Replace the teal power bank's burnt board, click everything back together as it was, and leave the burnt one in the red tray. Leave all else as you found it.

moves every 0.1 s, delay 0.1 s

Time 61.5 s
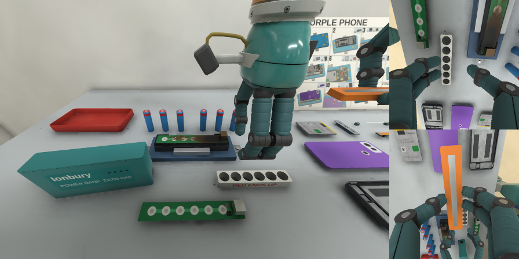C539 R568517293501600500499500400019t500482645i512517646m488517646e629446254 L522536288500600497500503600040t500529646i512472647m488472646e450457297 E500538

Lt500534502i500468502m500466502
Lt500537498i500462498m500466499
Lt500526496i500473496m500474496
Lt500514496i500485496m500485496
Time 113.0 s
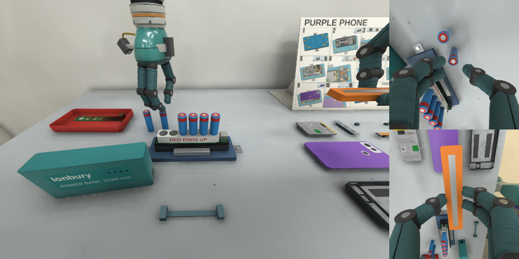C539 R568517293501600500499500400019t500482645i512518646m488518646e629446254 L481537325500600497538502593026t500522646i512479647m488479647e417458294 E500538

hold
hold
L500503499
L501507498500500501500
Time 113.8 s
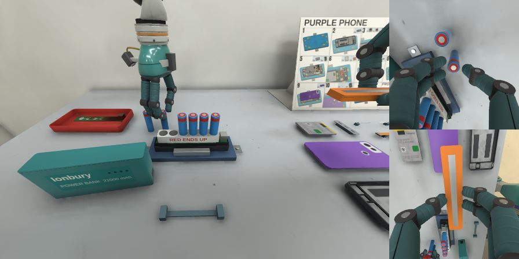C539 R568517293501600500499500400019t500482645i512518646m488518646e629446254 L481543324499600498538503593021t500520646i512482647m488481647e418461294 E500538

Lt500494500i500507500m500506500
Lt500495500m500506500
L500500500t500500499i500502499m500505500
Lt500496498i500505498m500501499
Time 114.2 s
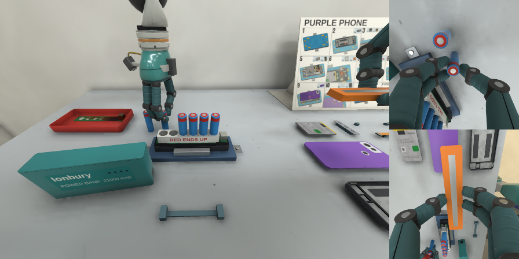C539 R568517293501600500499500400019t500482645i512518646m488518646e629446254 L481545324499600498538502593011t500515646i512486648m488487647e418462294 E500538

Lt500492497i500507497m500502498
Lt500491497i500508497m500503498
L500499500i500509497
L500495500
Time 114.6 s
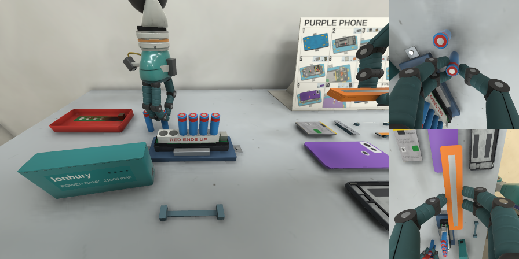C539 R568517293501600500499500400019t500482645i512518646m488518646e629446254 L481545324499600498538503593008t500513645i512485648m488490645e418462294 E500538

L500488500
L501476499i500510496
L504467495
L512467483
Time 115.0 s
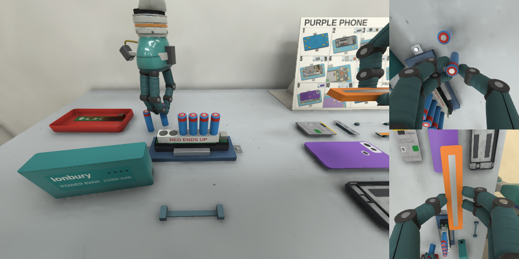C539 R568517293501600500499500400019t500482645i512518646m488518646e629446254 L482538324499600498538502593008t500513645i512485648m488491645e417459294 E500538

L519475470
L519484464e505486501
L514493465e504490501
L508499473e502496500
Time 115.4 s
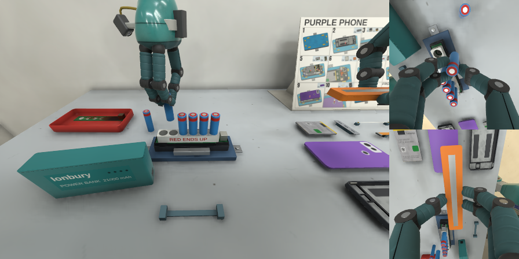C539 R568517293501600500499500400019t500482645i512518646m488518646e629445254 L488528311499600498538502593008t500513645i512485647m488491645e418452294 E500538

L504500484e501499500
L502501492
L500502497
hold
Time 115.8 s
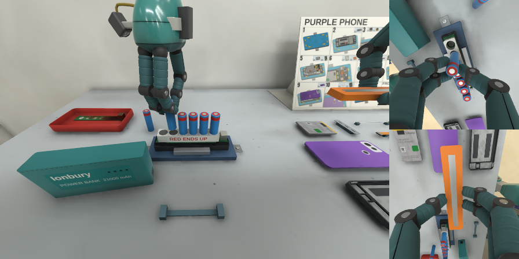C539 R568517293501600500499500400019t500482645i512518646m488518646e629445254 L490528304499600498538503593008t500513645i512485647m488491645e419451294 E500538

hold
L500502500499500500500
L501503500498500500500
L501504500497500500500
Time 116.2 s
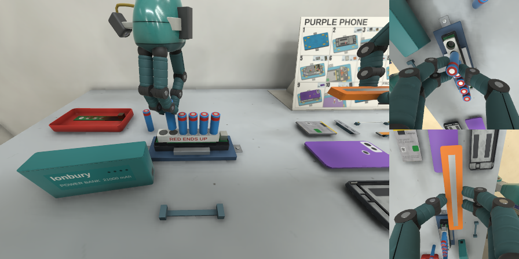C539 R568517293501600500499500400019t500482645i512518646m488518646e629445254 L490529305499600497538503593008t500513645i512485647m488491645e419451294 E500538

L501504500497500501500
L501508500
L500511500
L500513500
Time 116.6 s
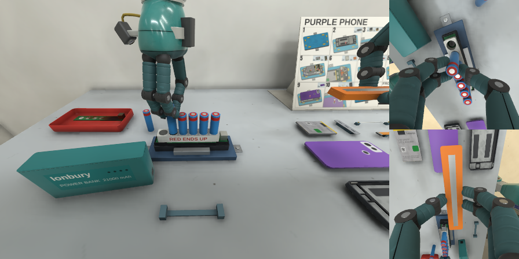C539 R568517293501600500499500400019t500482645i512518646m488518646e629445254 L490531305498600494538507592008t500513645i512485647m488491645e420453295 E500538

L500512500
L500508500
hold
hold
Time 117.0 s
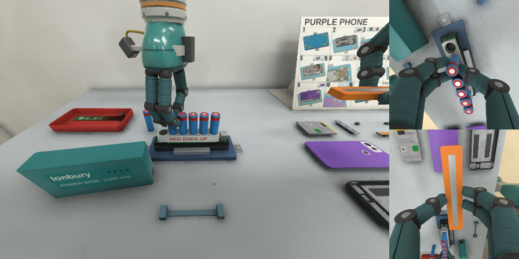C539 R568517293501600500499500400019t500482645i512518646m488518646e629445254 L490535305498600494538507592008t500513645i512485647m488491645e421456295 E500538

L500500500t500495498i500508497
Lt500498499i500503499
Lt500501500i500499500m500499500
L500499500t500502500i500498500m500497500
L500495500t500503500i500497500m500496500
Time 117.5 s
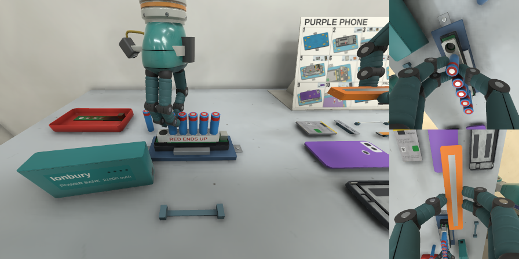C539 R568517293501600500499500400019t500482645i512518646m488518646e629445254 L490535305498600494538506592009t500514645i512484648m488491645e421456295 E500538

L499489501t500504500i500496500m500495500
L495481505t500506500i500495499m500492501
L489478511501500500500t500505500m500492501
L479485521502500499500i500498499m500494501
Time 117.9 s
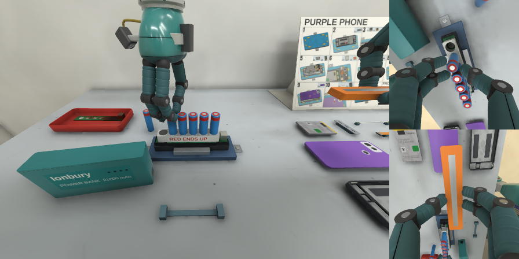C539 R568517293501600500499500400019t500482645i512518646m488518646e629445254 L489531305498600494538506592019t500519646i512480648m488485645e419453295 E500538

L469495529
L464502533502500500500m500498501
L466505532502500500500
L476516523
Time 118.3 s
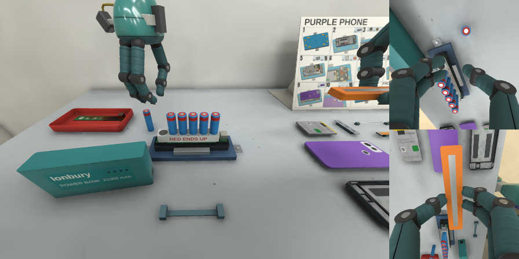C539 R568517293501600500499500400019t500482645i512518646m488518646e629445254 L478527317499600497538503593025t500522646i512479647m488480646e411452291 E500538

L485526515501500500500e496511499
L494525506
L499515502
L500508499
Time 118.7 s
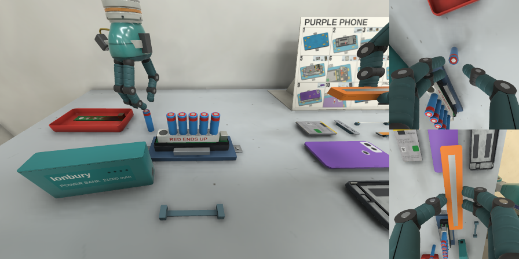C539 R568517293501600500499500400019t500482645i512518646m488518646e629445254 L470536324499600498538502593026t500522646i512478647m488479647e408456290 E500538

hold
L500500500
hold
hold
L501503500
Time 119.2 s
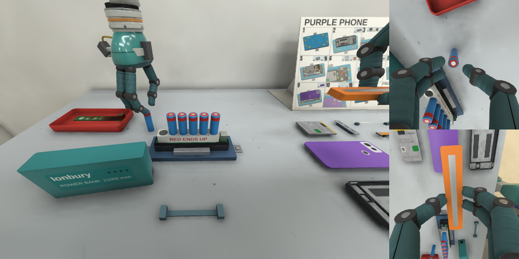C539 R568517293501600500499500400019t500482645i512518646m488518646e629446254 L470538324499600498538502593026t500522646i512478647m488479647e408457291 E500538

L501507500
L500512501
L500514501t500496500i500504500m500504500
L500513500t500495500i500505500m500505500
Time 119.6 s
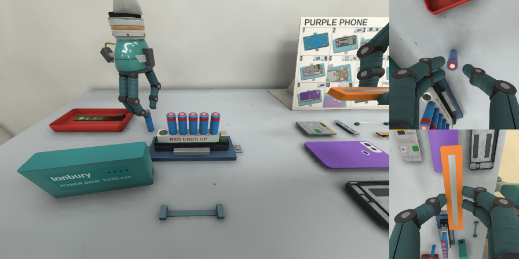C539 R568517293501600500499500400019t500482645i512518646m488518646e629446254 L470542325499600498538502593026t500522646i512479647m488479647e409459291 E500538

L500509499t500495500i500505500m500505500
Lt500495500i500505500m500505500
L500501500t500495500i500505500m500505500
Lt500495500i500505500m500505500
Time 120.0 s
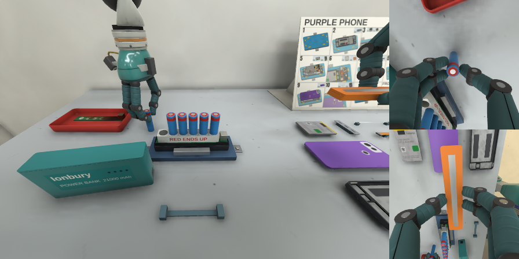C539 R568517293501600500499500400019t500482645i512518646m488518646e629446254 L471545324499600498538502593014t500515646i512484647m488485647e409461291 E500538

Lt500499499i500501499m500501499
Lt500496498i500504498m500502499
Lt500494497i500506497m500503498
Li500506498
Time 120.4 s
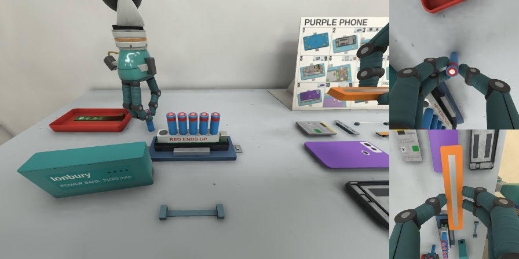C539 R568517293501600500499500400019t500482645i512518646m488518646e629446254 L471545324499600498538502593010t500514645i512485647m488488646e409461291 E500538

L500494500t500494498i500507498m500503499
L500486499
L503474498
Rt500532482i500478491 L508465493t500497499i500505499m500501500
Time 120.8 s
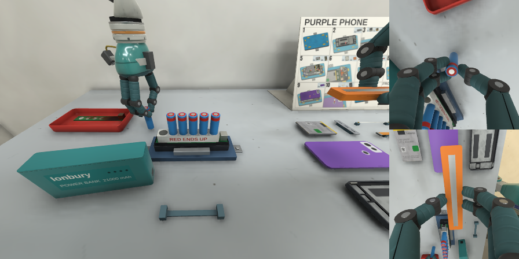C539 R568517293501600500499500400019t500482645i512518646m488518646e629445254 L471541324499600498538502593008t500513645i512485647m488490645e409459291 E500538

L518468483
L528477473500500500500i500505498
L529487467e513489504
L522494466e510491503
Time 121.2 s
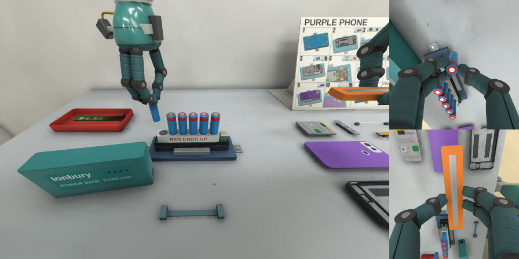C539 R568517293501600500499500400019t500483645i512518646m488518646e629446254 L479529316499600499538502593009t500513645i512486647m488489646e411453291 E500538

L513499472
L506501482
L503500492
hold
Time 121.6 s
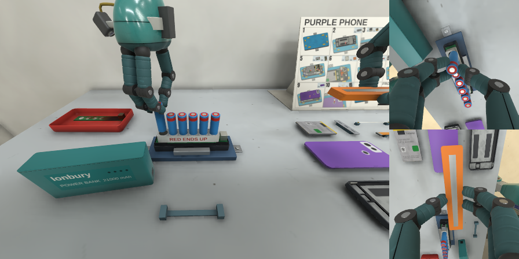C539 R568517293501600500499500400019t500483645i512518646m488518646e629446254 L484528305499600499538502593009t500513645i512486647m488489646e414450292 E500538

hold
hold
L500503499
L501507499499500499500
L501510499
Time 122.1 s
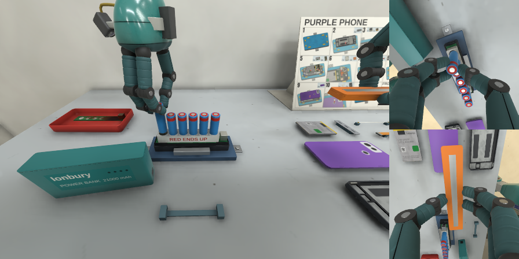C539 R568517293501600500499500400019t500483645i512518646m488518646e629446254 L484529305499600498538502593009t500513645i512486647m488489646e414451292 E500538

L501512500500500500500
L500513500
L500512500
L500507500
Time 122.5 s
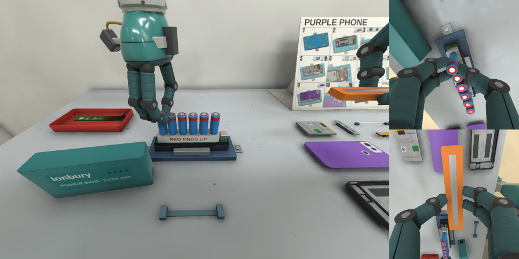C539 R568517293501600500499500400019t500483645i512518646m488518646e629446254 L485534304500600498538502593009t500513645i512486646m488489646e414454293 E500538

Li500504499m500503499
Lt500495499
Lt500495498i500505499m500504499
Lt500496498i500504499m500503499
L500501499t500499500i500502500m500501500
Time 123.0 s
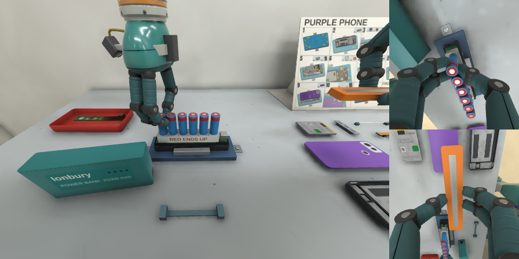C539 R568517293501600500499500400019t500483645i512518646m488518646e629446254 L485535305500600498538502593008t500513645i512486646m488490646e414455293 E500538

Lt500501500i500499500m500499500
L500500500t500502500i500498500m500497500
Lt500503500i500497500m500496500
L500495500t500504500i500496500m500495500
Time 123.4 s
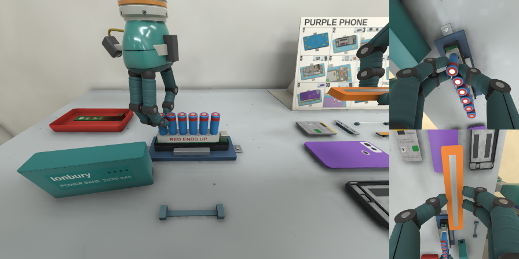C539 R568517293501600500499500400019t500483645i512518646m488518646e629446254 L485535304500600498538502593012t500515645i512484647m488488646e414455293 E500538

R499500500t500531483i500477490 L499488500t500507500i500494500m500493501
R495500501 L497478498500499500500i500497500m500494501
R488501502 L494472495500497500500i500498500m500495501
R476501504 L487481488500492500500t500510500i500491500m500488500
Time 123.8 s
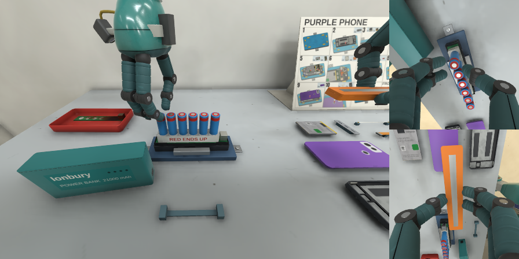C539 R567517294501600500498500400019t500482645i512518646m488518646e629446255 L484528304500600498537502593024t500521645i512479647m488481646e413452292 E500538

R465502506499500500500 L479495482499486500500t500512500i500488500m500487500
R456503508 L474503479499483500500e475495487
R452503508499500500500 L473505477499483500500e474495485
R451503508 L474505476499484500500
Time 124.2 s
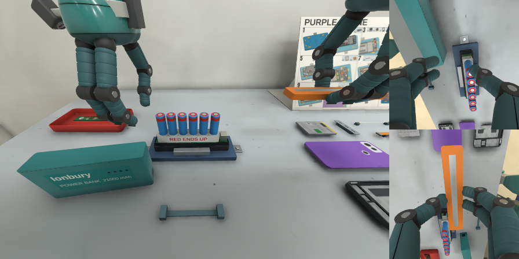C539 R551518297501600499499499400019t500482645i512518646m488518646e620449268 L475526296500600498517502599047t500533645i512469647m488469647e404448288 E500538

R451503508499500501500 L474506476498483500500m500499500
R451504508e459505531 L476506479498484500500
R451503508499500500500 L478505481499487501500
R451503508499500500500 L484503487500491501500
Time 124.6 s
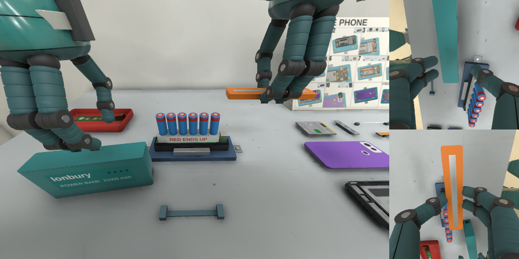C539 R529520301500600498499498400019t500482645i512518646m488518646e603452284 L464528286501600496493504600049t500534645i512468647m488468647e393448280 E500538

R451503508 L491502492499494500500
R452504508499500501500 L496501497499497500500
R453505508 L499500499
R463512507
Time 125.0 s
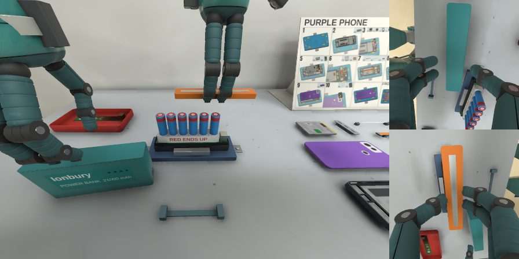C539 R508521305500600496498496400019t500482645i512518646m488518646e583455293 L460529283501600495485505599049t500534645i512468647m488468647e389448277 E500538

R475519505500500500500
R487519502
R496514500
R500508500
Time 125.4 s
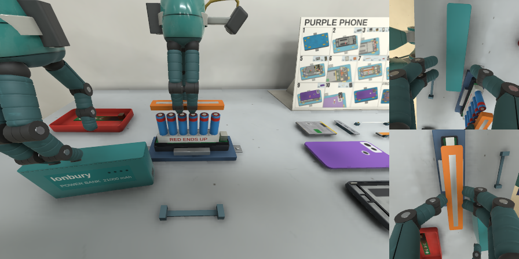C539 R499528307500600495499495400019t500482645i512518646m488518646e570460296 L460529283501600495485505599049t500534645i512468647m488468647e389448277 E500538

hold
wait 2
R500501500
R500503500499500500500
R500505500
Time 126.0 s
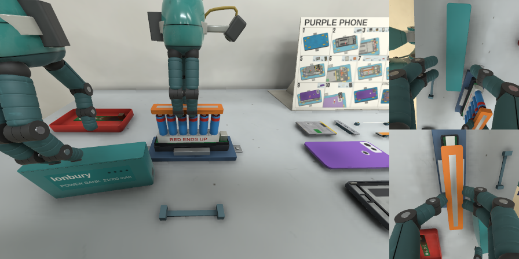C539 R499530307500600496499496400019t500482645i512518646m488518646e570461296 L460529283501600495485505599049t500534645i512468647m488468647e389448277 E500538

R500505500
R500506500
R500506500
hold
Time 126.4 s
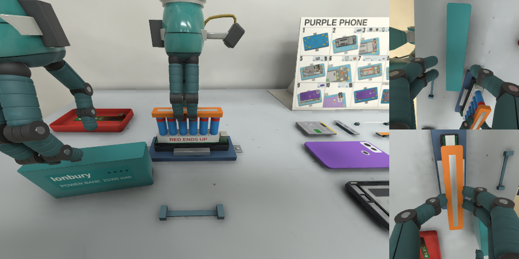C539 R499532307500600495499495400019t500482645i512518646m488518646e570463296 L460529283501600495485505599049t500534645i512468647m488468647e389448277 E500538

hold
R500503500
R500505500
R500507499
R500508499
R500508499
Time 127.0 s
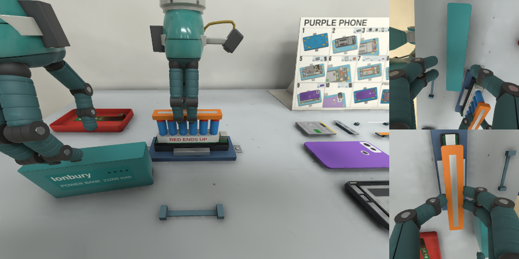C539 R499533307500600495499495400019t500483645i512518646m488518646e570463296 L460529283501600495485505599049t500534645i512468647m488468647e389448277 E500538

Rt500530484i500476489
hold
hold
R500509499
R500510499
hold
R500510499
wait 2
R500511499
hold
